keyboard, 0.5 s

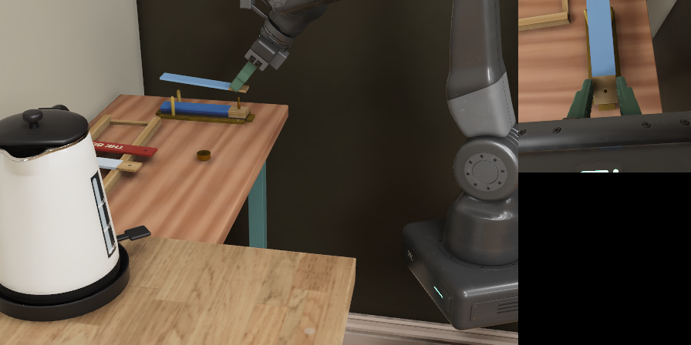R -50 538 1537, -59 79 14, 23 0 97, 30. Camera 620, -1 44 90, 100 2 0

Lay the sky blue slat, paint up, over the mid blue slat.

> f7 s1 x10
